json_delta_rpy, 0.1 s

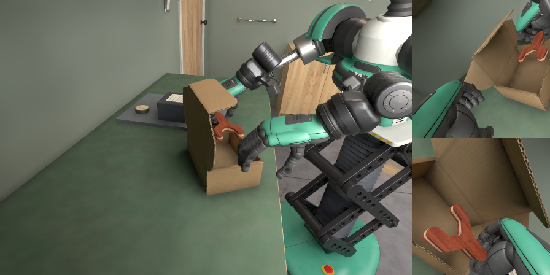R 515 -97 108, 0 -34 -94, 100 0 0, 24, tips 16 23 124, 22 62 126, 4 62 125, -13 58 122, -28 58 109. L 531 207 152, 17 -11 -98, -80 57 -20, 50, tips 15 -15 124, 21 -80 125, 4 -80 126, -12 -80 122, -28 -82 110. Base. Camera 747 515 425, -26 -82 -51, -96 29 2

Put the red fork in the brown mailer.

{"right": {"position": {"x": 3.3, "y": 18.8, "z": -1.0}, "grip": 0.10}}
